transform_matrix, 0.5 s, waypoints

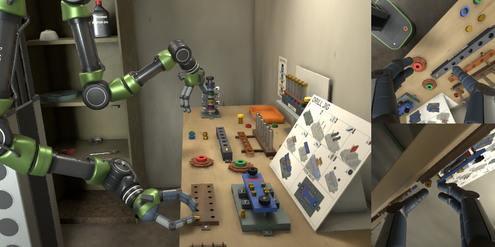R 429 -230 40, 97 -13 -18, 21 81 54, 18, tips 0 -18 146, 12 17 146, -12 17 146. L 482 297 201, 0 0 -100, 77 64 0, 78, tips 0 48 146, 12 -47 147, -12 -47 147. Base. Camera 410 -1038 531, 2 96 -29, 100 -3 -4
right matrix: -0.076 0.213 0.974 0.429 0.568 0.812 -0.134 -0.230 -0.819 0.543 -0.183 0.040; gripper: 0.018; thumb: 0.000 -0.018 0.146; index: 0.012 0.017 0.146; middle: -0.012 0.017 0.146
left matrix: -0.640 0.769 0.004 0.482 0.769 0.640 -0.002 0.297 -0.004 0.002 -1.000 0.201; gripper: 0.078; thumb: 0.000 0.048 0.146; index: 0.012 -0.047 0.147; middle: -0.012 -0.047 0.147
base: 0.000 0.000 0.000

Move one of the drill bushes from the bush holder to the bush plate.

right matrix: -0.052 0.250 0.967 0.429 0.571 0.802 -0.177 -0.230 -0.819 0.543 -0.185 0.028; thumb: 0.000 -0.018 0.145
left matrix: -0.640 0.769 0.005 0.482 0.769 0.640 -0.002 0.297 -0.004 0.003 -1.000 0.201; gripper: 0.079
